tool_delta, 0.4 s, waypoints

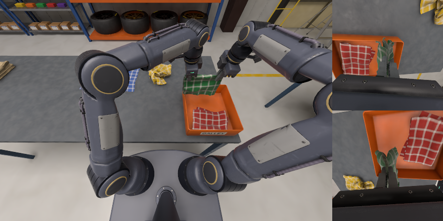R 263 394 443, -11 98 18, 0 18 -98, 3. L 117 394 444, 10 98 18, 0 -18 98, 4. Base. Head 0 58. Camera 1451, 0 85 53, 100 0 0

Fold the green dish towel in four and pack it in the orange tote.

R555497514515504499498 L449503525485503500496 B500500500
